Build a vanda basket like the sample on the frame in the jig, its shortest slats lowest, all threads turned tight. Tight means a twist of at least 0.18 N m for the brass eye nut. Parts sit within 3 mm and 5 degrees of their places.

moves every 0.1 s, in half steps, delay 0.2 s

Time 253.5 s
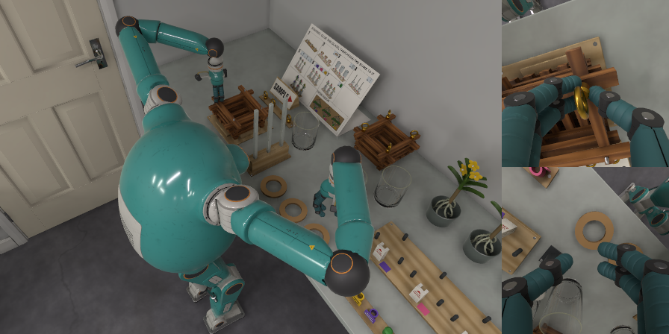C551 R556745408500600500403500524025t500478646i512521647m488520646e545688334 L465765557500600500499500600005t500511646i512488646m488489646e392689557

L503502497500612500500
L501502496501612501500
L500502497501614501500
L500502497499614501500
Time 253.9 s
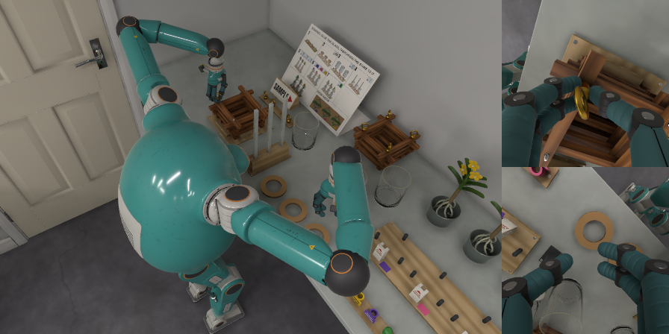C551 R556745408500600500403500524025t500478646i512521647m488520646e545688334 L466765556500600500574499567005t500511646i512488646m488490646e393690558

L499502496499612501500
L499502496500614500500m500502500
L497502497500614500500
L497502497499614501500
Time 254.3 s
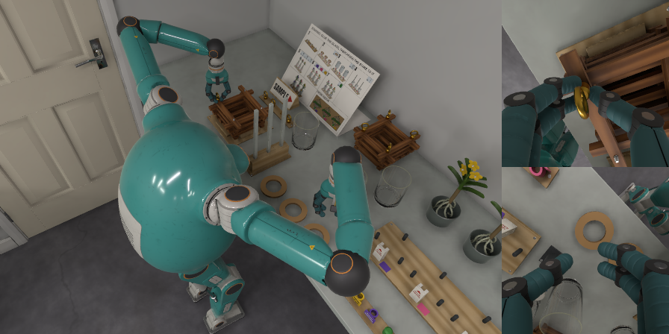C551 R557745408500600500403500524025t500478646i512521647m488520646e545688334 L466765556500600500599500489005t500511646i512488646m488490646e393690558

L497502497499612501500
L496502499500612500500
L496502499500612500500
L494502500500612500500
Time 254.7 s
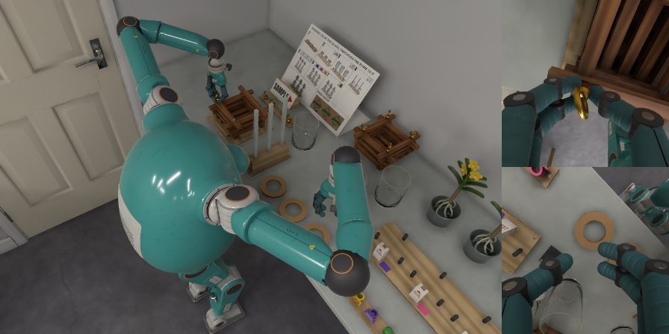C551 R557745408500600500403500524025t500478646i512521647m488520646e545688334 L465765555500600500558500418006t500511646i512488646m488489646e393690557

L496502501499614501500
L496502501499614501500
L497502503500612500500
L497502503500612500500
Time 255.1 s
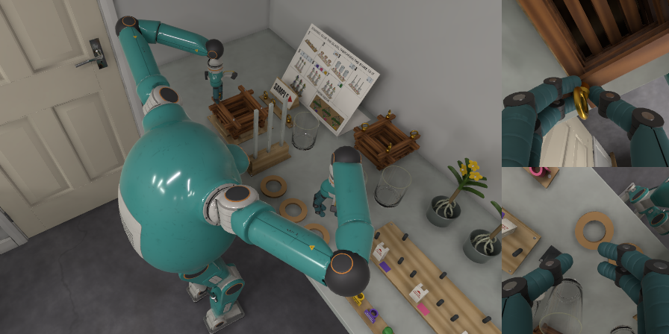C551 R557745408500600500403500524025t500478646i512521647m488520646e545688334 L464765555500600500477500403006t500511646i512488646m488489646e392689557

L497502503500612500500
L499502504499610501500
L499502504499590501500
L500502503500564500500
